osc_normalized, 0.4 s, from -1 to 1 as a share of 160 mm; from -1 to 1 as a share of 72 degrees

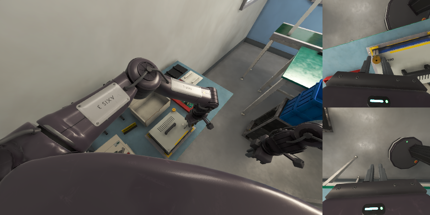R 308 -401 132, 0 1 -100, -87 49 1, 12. L 442 -128 82, 0 0 -100, -56 83 0, 31. Base. Head 10 58. Camera 123 7 742, 52 9 -85, 17 -99 0

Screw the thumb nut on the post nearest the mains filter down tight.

[0.000, 0.000, 0.000, 0.000, 0.000, 0.000, 0.77, 0.003, 0.002, -0.002, 0.001, 0.001, 0.654, 0.44, 0.000, 0.000, 0.000, 0.000, 0.000]
